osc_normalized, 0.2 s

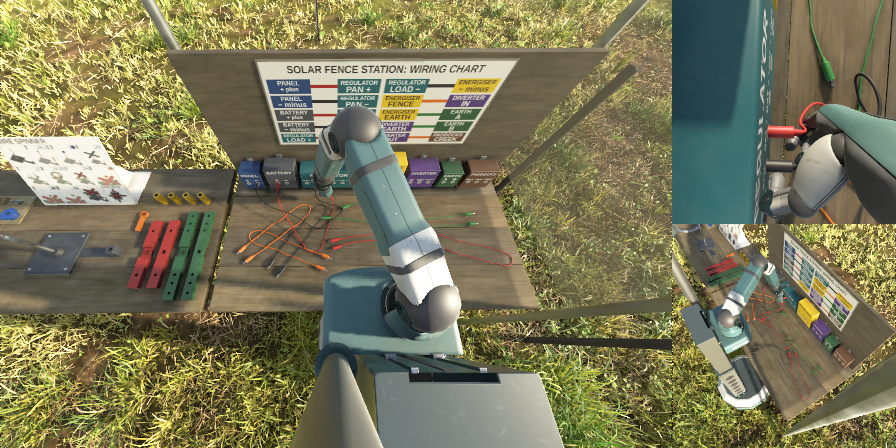R 595 263 74, 58 57 -58, -29 -52 -80, 20, tips 17 23 107, 17 72 107, 6 43 72. Base. Head 0 64. Camera 3 173 899, 44 0 -90, 0 -100 0

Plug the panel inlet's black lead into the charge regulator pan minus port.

[-0.068, -0.066, 0.165, 0.005, 0.002, -0.006, 0.58, 0.000, 0.011, -0.002, -0.001, -0.008, 0.008, 0.000, 0.000, 0.000, 0.000, 0.000, 0.000, 0.000, 0.000]
